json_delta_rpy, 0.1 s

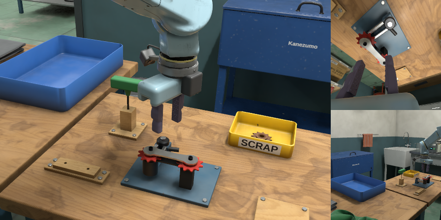R 558 -270 932, 0 0 -100, 93 -37 0, 42. Camera -14 -439 1272, 83 27 -48, 33 -94 4

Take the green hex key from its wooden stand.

{"arm": {"position": {"x": 6.9, "y": 8.6, "z": 3.2}, "rotation": {"roll": 0.0, "pitch": 0.0, "yaw": 12.2}}}
